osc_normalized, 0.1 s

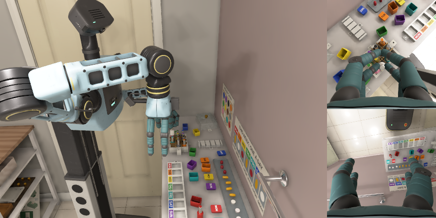R 364 -305 456, 0 0 -100, 0 100 0, 112, tips 19 -66 131, 19 66 131, -19 66 131, -19 -66 131. L 329 270 137, 46 -34 -82, -60 -80 -1, 0, tips 18 5 131, 19 -8 131, -19 -11 131, -19 14 131. Base. Camera 467 -841 831, -15 87 -46, 99 14 -5

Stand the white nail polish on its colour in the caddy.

[0.000, 0.000, 0.000, 0.000, 0.000, 0.000, -1.00, 0.000, 0.000, 0.000, 0.000, 0.000, 0.000, 0.000, 0.000, 0.000, 0.000, 0.000, 0.000, -0.001, 0.002, -0.007, 0.000, 0.000, 0.000, 1.00, 0.000, 0.000, 0.000, 0.000, 0.000, 0.000, 0.000, 0.000, 0.000, 0.000, 0.000, 0.000, 0.000, 0.000, 0.000]
